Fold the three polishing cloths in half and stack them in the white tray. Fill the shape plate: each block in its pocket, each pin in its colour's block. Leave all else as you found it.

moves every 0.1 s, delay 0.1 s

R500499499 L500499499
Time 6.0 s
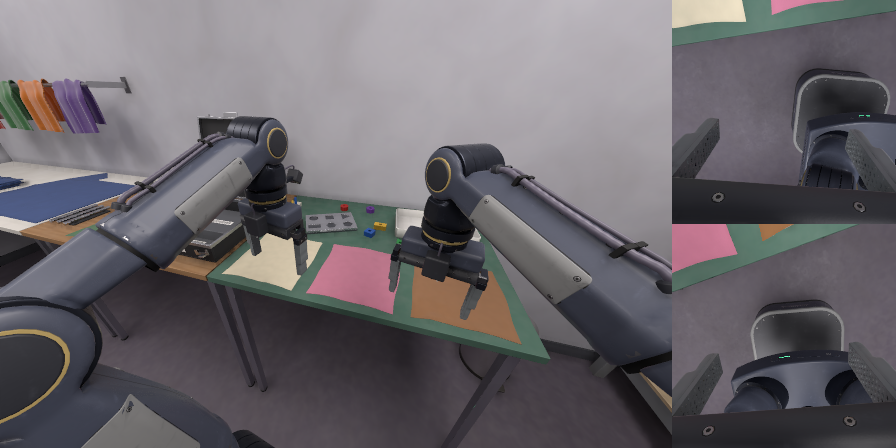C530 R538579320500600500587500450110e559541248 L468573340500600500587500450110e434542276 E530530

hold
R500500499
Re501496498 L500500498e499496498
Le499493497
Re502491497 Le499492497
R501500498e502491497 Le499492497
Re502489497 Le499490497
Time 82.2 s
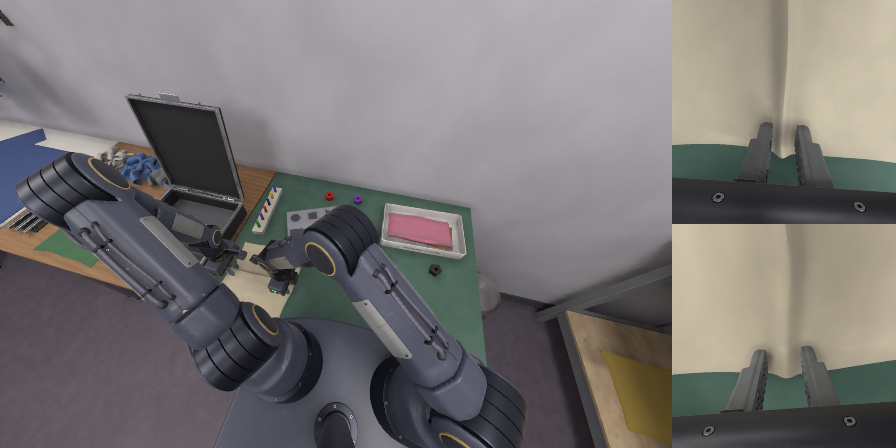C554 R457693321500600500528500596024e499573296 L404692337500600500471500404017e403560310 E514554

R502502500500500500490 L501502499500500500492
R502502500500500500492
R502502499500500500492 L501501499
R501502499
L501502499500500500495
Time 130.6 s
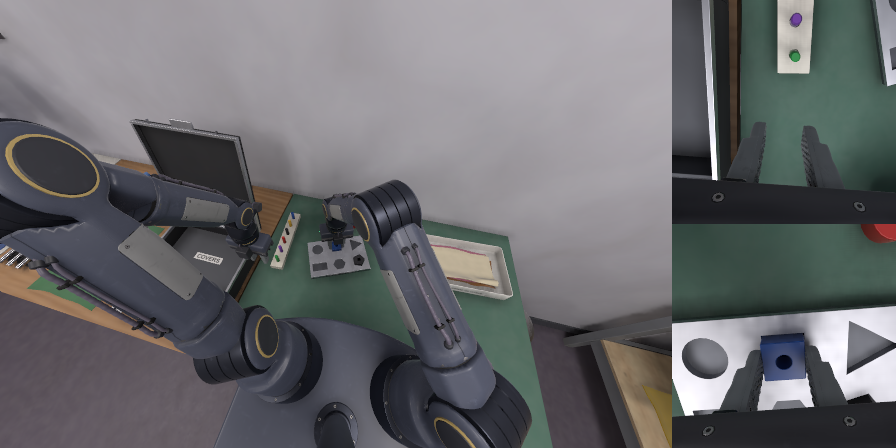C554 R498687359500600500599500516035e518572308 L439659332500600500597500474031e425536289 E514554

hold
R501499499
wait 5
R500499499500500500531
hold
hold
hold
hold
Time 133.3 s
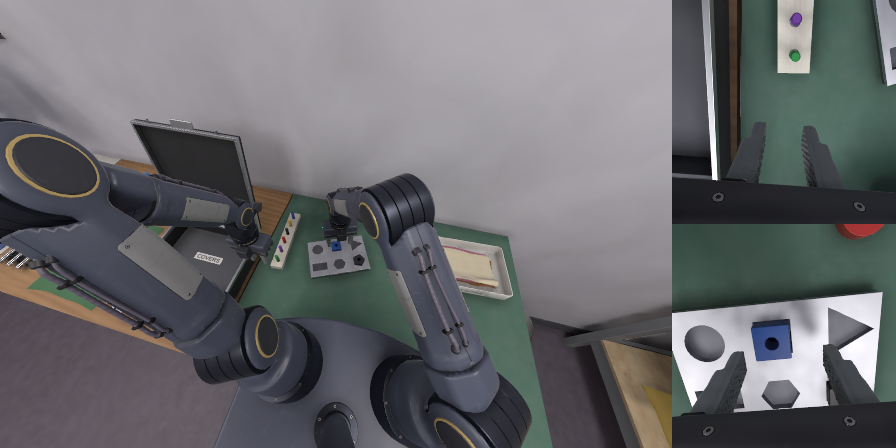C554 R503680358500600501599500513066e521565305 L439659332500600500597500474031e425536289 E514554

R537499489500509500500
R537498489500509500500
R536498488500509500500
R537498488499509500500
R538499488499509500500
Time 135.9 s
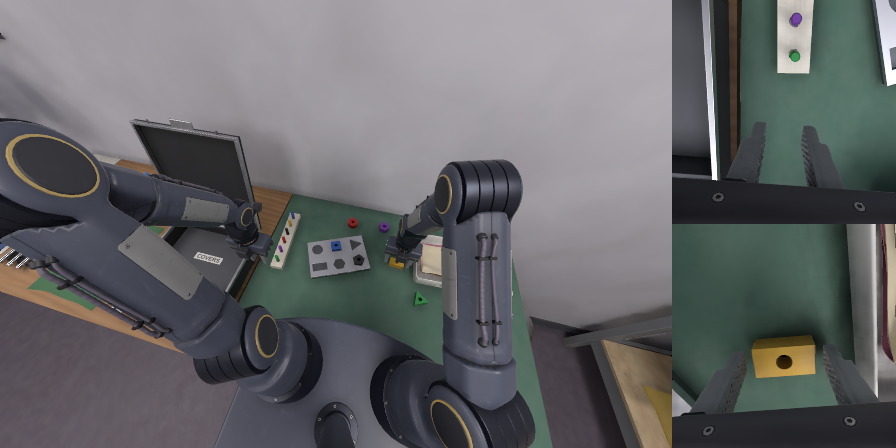C554 R554689343500600500595500468066e549560308 L438659332500600500597500474031e424536289 E514554

R501499499500500500460
R501499499500500500460
R501500499500500500460
R500500499500500500460
R500500499500500500490
R500500499500500500490
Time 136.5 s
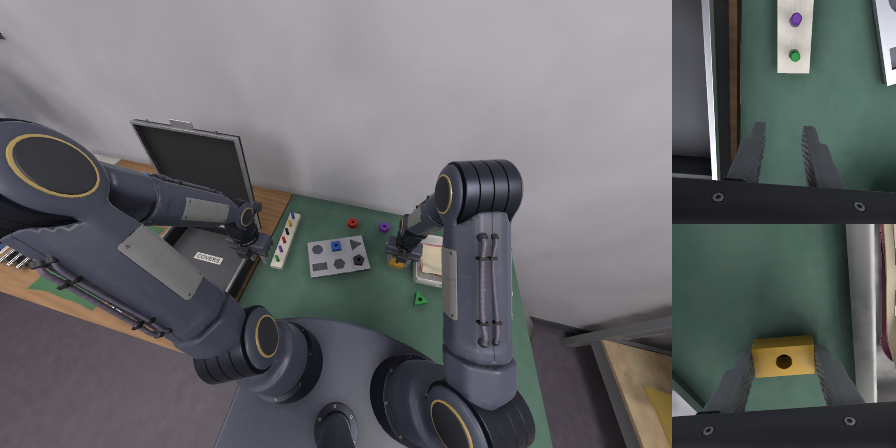C554 R554689343500600500595500468051e549560308 L438659332500600500597500474031e424536289 E514554

R500500499500500500490
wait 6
R500495499
R499489499
R498482499
R495478498
R485480498500497500500
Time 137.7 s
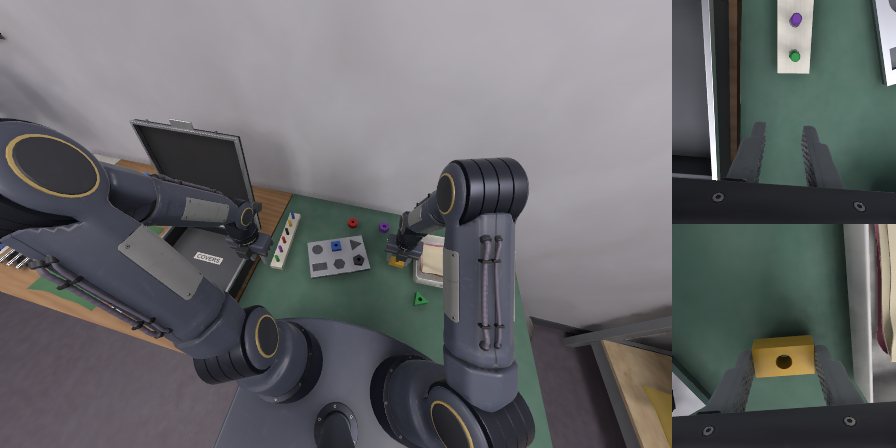C554 R553685343500600500595500468051e548557306 L438659332500600500597500474031e424536289 E514554

R473485497500493501500
R465492497500492501500
R463496497500492500500e474499495
R462499497501492500500
R462500497501492500500
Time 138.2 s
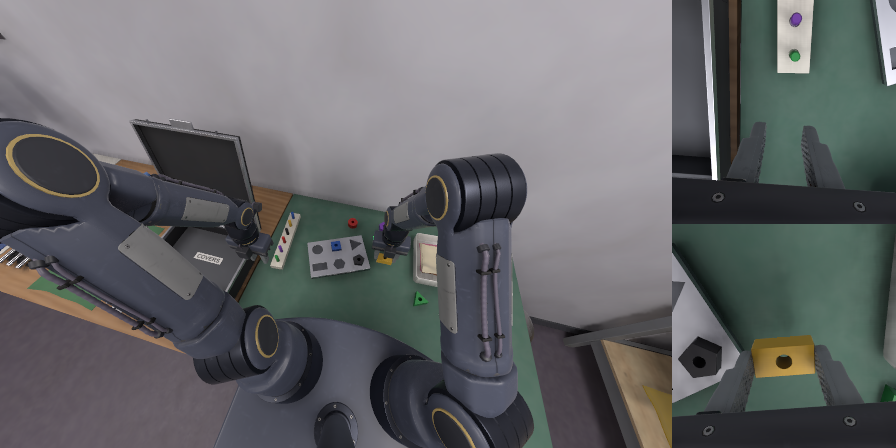C554 R539679342500600500598500479051e540553301 L438659332500600500597500474031e424536289 E514554

R463499497500492500500
R462499496500492501500
R463499496500493501500
R463499496500493500500
R462499497500492500500
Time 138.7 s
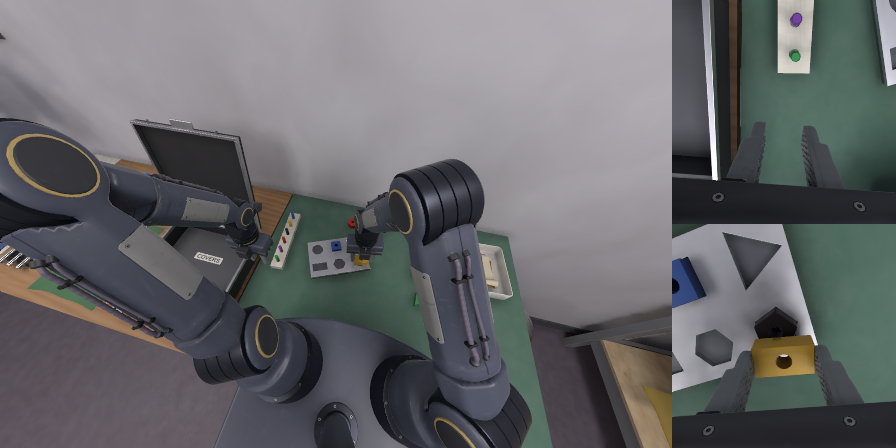C554 R518679341499600500600501493051e528554298 L439659332500600500597500474031e425536289 E514554

R462499497500492500500
R463500497500492500500
R462499497501492501500
R463499496501493501500
R465500496500493500500
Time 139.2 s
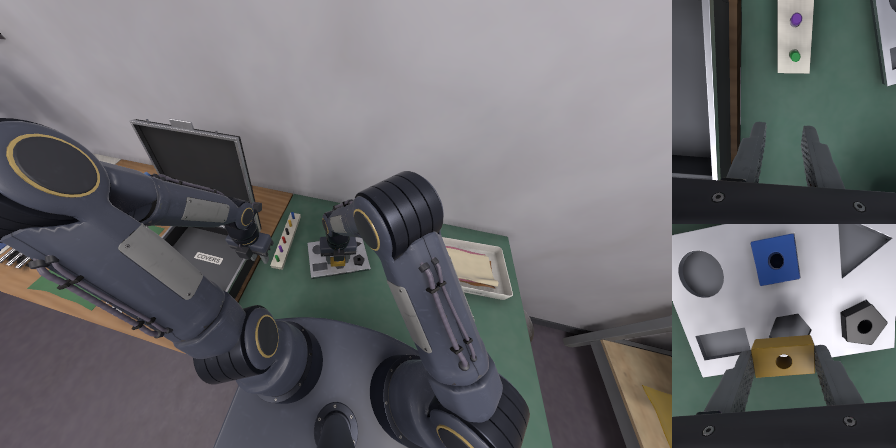C554 R497679340500600500600500508051e516557296 L439659332500600500597500474031e425536289 E514554

R472505497500495500500
R479510498
R489511498500499501500
R496509499
R500506499
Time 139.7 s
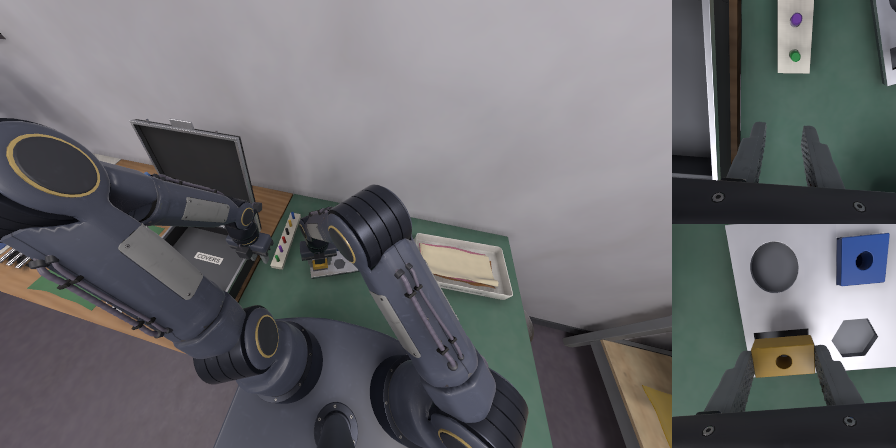C554 R484682339500600500599500516051e509563295 L439659332500600500597500474031e425536289 E514554

hold
R500499499
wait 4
R502499500
R502500500
hold
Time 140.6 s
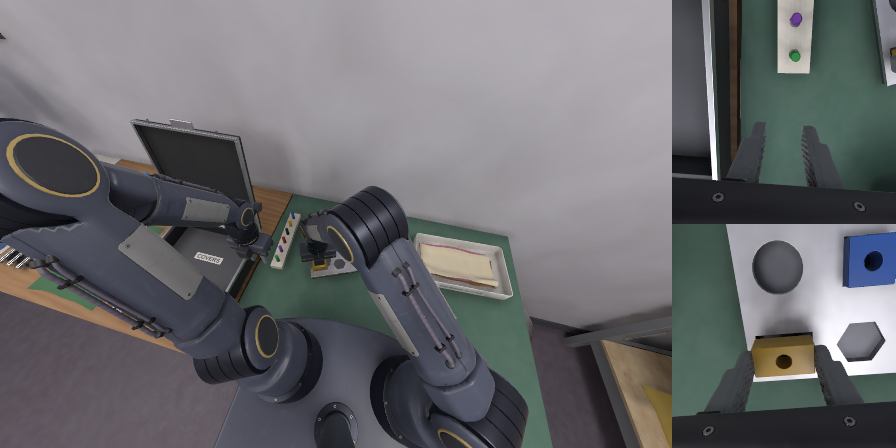C554 R483684339499600500599501516051e508564296 L439659332500600500597500474031e425536289 E514554

R501501499
R501502499
R501503499
R500503499
R501503499
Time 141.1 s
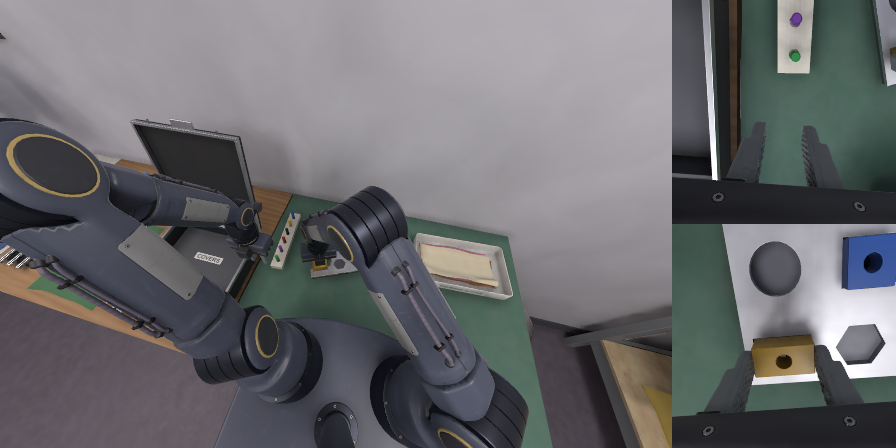C554 R484685339499600500599501516051e508565297 L439659332500600500597500474031e425536289 E514554

R501502499
R501502499
R501502499
R501502499
R501503499
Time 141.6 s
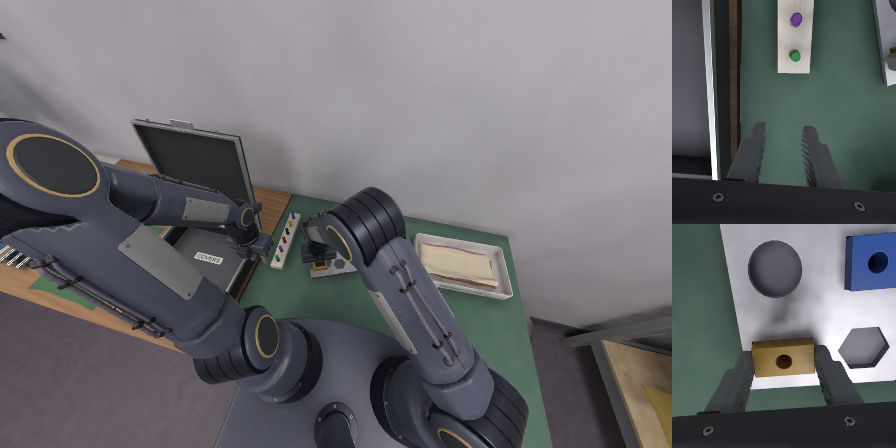C554 R484687339499600500599501516051e508566297 L439659332500600500597500474031e425536289 E514554

R501499499
hold
hold
hold
hold
hold
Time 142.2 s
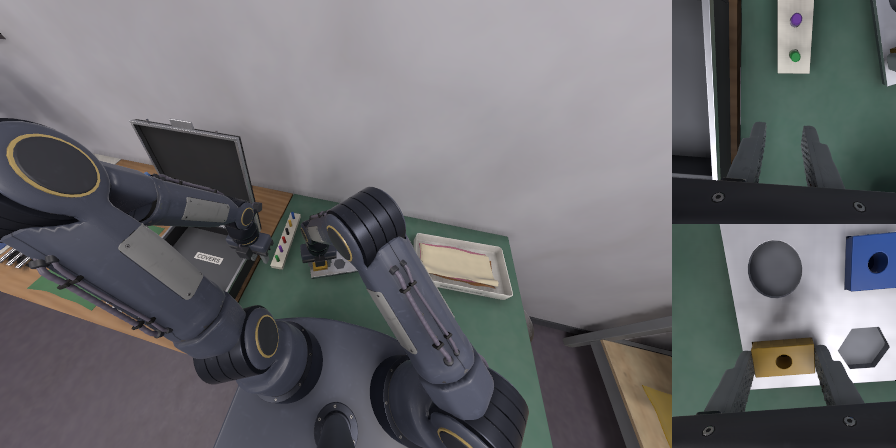C554 R484687339499600500599501516051e508566297 L439659332500600500597500474031e425536289 E514554

R501499499500500499510
hold
hold
hold
hold
hold
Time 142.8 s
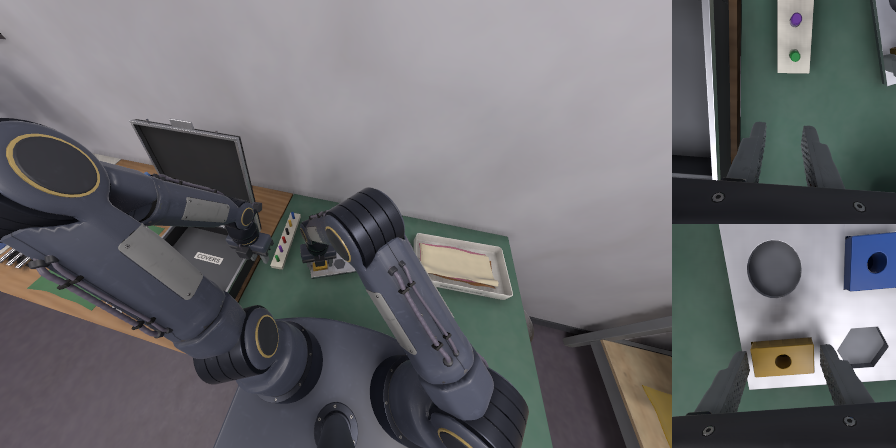C554 R484687339500600500599500516061e508566297 L439659332500600500597500474031e425536289 E514554

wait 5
R500495499
R501489498
R503484498
R507482497500501500500
R518486493500503500500
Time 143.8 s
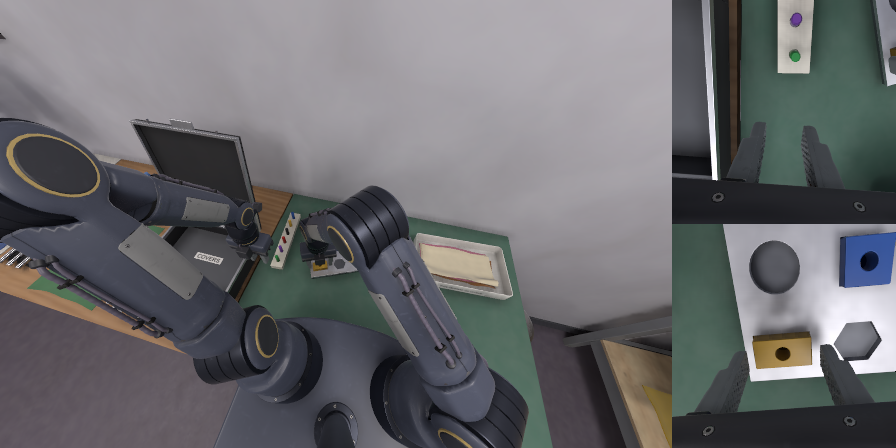C554 R484683339500600500599500516061e509563295 L439659332500600500597500474031e425536289 E514554

R530493488500505500500
R539497485500507500500
R542499484500507500500
R542499484500507500500
R542499484500507500500
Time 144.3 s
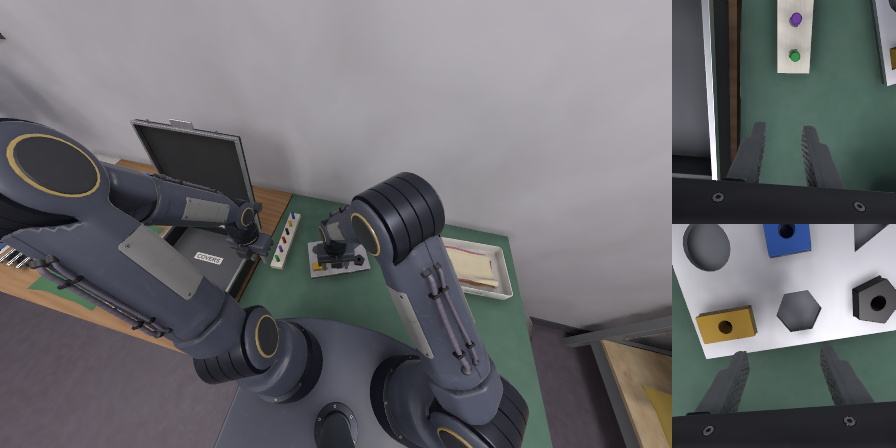C554 R499679333500600500600500506061e517555293 L439659332500600500597500474031e425536289 E514554

R542498484500507500500
R542498484500507499500
R542499485500507499500
R542499484500507500500
R542499484500507500500
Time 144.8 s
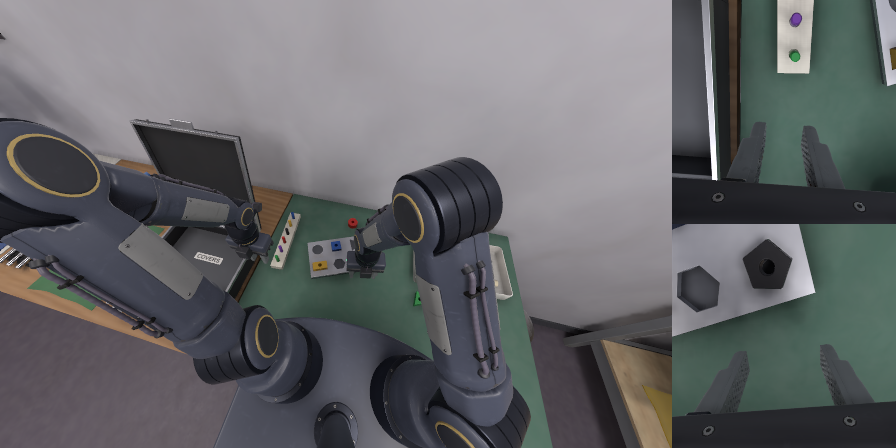C554 R522679325500600500600500493061e530549293 L439659332500600500597500474031e425536289 E514554

R542499484500507499500
R542499484500507499500
R541499485500506500500
R542499484500507500500
R542499484500507500500
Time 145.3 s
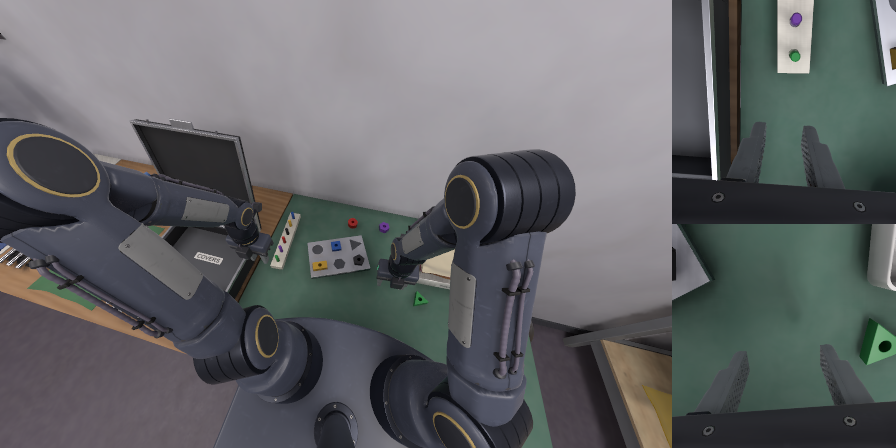C554 R544678317500600500598500481061e545545293 L439659332500600500597500474031e425536289 E514554

R539499485500506500500
R538499486500506499500
R531504488500506499500
R523509491500505500500
R516511494499503500500
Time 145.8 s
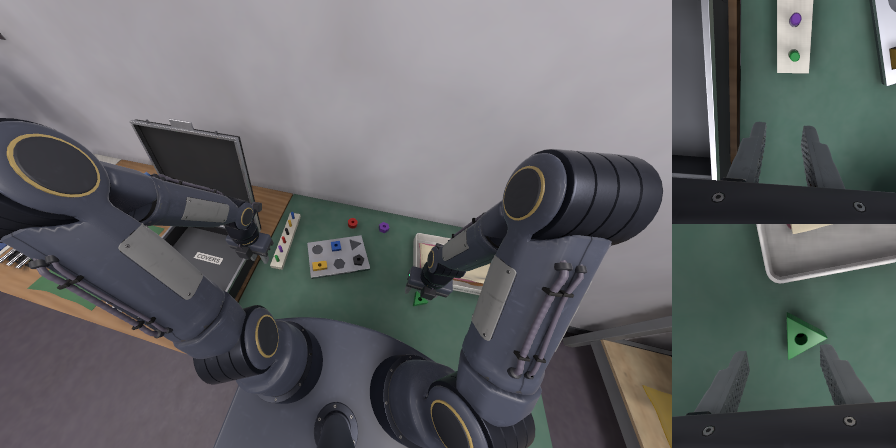C554 R563678310500600501595500470061e560544291 L438659332500600500597500474031e424536289 E514554

R511510497
R505506498500501499500
hold
hold
hold
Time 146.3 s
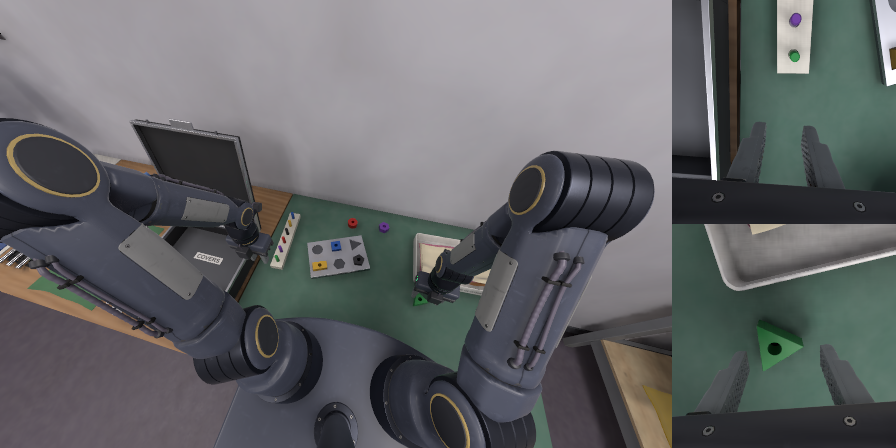C554 R569683308501600500594499466061e564547294 L438659332500600500597500474031e424536289 E514554

R500506500
R500512500500501501500
R500515500
R500514500501500501500
R499508500
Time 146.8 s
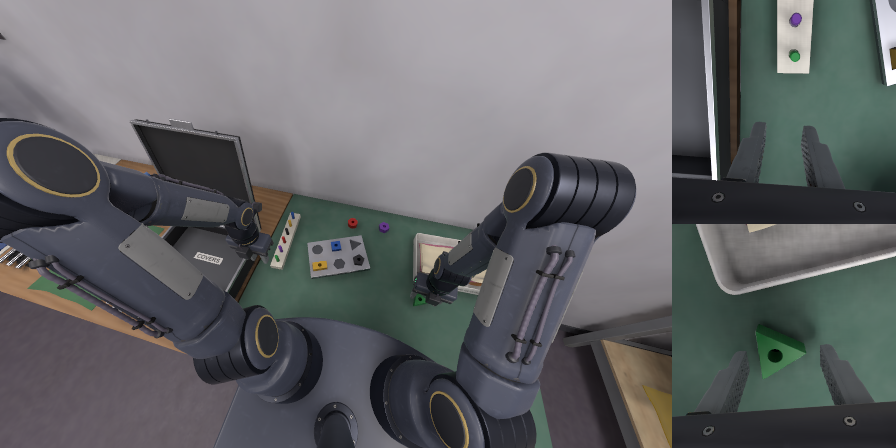C554 R569687308500600499594500465061e566551298 L438659332500600500597500474031e424536289 E514554

R500502499
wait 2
R500500499500500500460
R500500499500500500460
R500499499500500500460
hold
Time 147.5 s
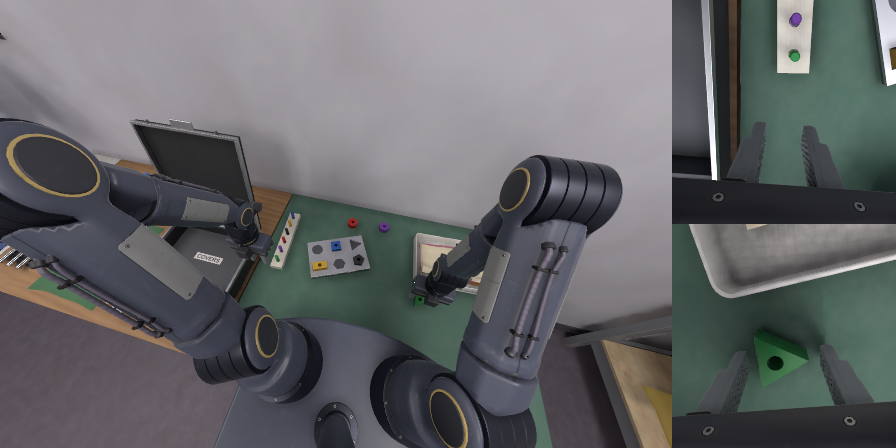C554 R569690308500600500594500465061e567553300 L438659332500600500597500474031e424536289 E514554

R500500499500500500460
R500500499500500500490
R500500499500500500490
R500500499500500500490
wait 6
R500495500
R500489500
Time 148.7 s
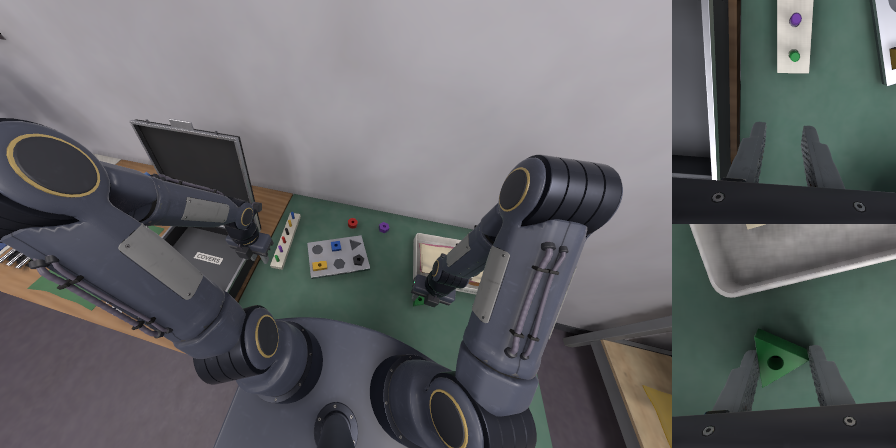C554 R569689308500600500594500465042e567553300 L438659332500600500597500474031e424536289 E514554

R499483500
R497479501
R492479508500497500500
R486482515500495499500
R479488522500493499500
